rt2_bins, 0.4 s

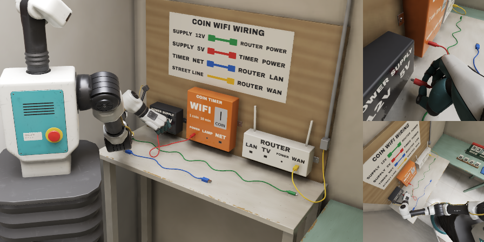R 528 -456 66, 38 -31 -87, -64 -77 0, 2, tips 17 34 106, 18 57 109, 6 44 65, -10 42 58, -21 42 52. Base. Camera -1336 -146 969, 89 -19 -41, -19 -98 2

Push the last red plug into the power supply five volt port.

0 132 123 129 123 124 124 255 128 128 128 128 128 128 128 128 128 128 128 128 128 128 128 128 128 128
